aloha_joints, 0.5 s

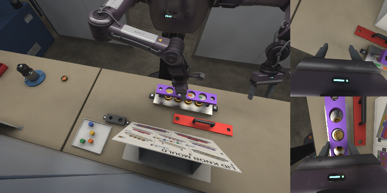R joints 93 14 -98 97 -62 2 -92, 438 97 112, 3 34 -94, 100 -8 0, 56. L joints 119 105 -117 127 -70 -23 -58, 421 433 142, 49 12 -87, 25 -97 0, 70. Torso joints 755. Base. Camera 825 -18 767, -45 -12 -88, -17 98 -4
[2.073, 1.836, -2.040, 2.223, -1.218, -0.400, -1.008, 0.63, 1.623, 0.245, -1.715, 1.694, -1.083, 0.041, -1.605, 0.51, 0.755, 0.000, 0.000, 0.000]

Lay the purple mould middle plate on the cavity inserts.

[2.073, 1.837, -2.040, 2.223, -1.218, -0.400, -1.009, 0.63, 1.598, 0.245, -1.735, 1.685, -1.060, 0.019, -1.622, 0.43, 0.755, 0.000, 0.000, 0.000]
